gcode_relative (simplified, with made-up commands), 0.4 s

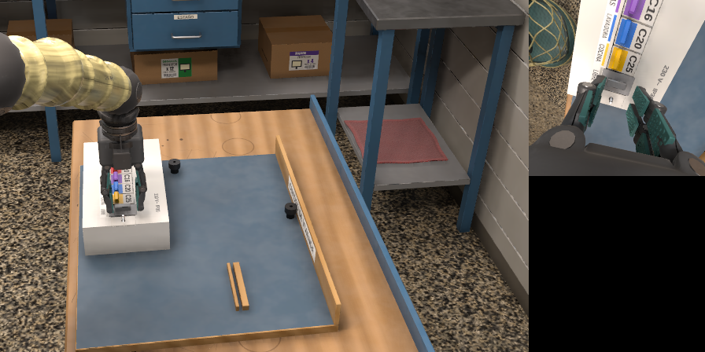R 650 -194 129, 0 0 -100, 96 -28 0, 44. Camera 259 -1454 1050, 40 73 -55, 89 -46 4

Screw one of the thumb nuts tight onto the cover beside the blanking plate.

G91 G1 X75.4 Y-11.6 Z3.4 A0.1 B-0.1 C21.1 S43.8
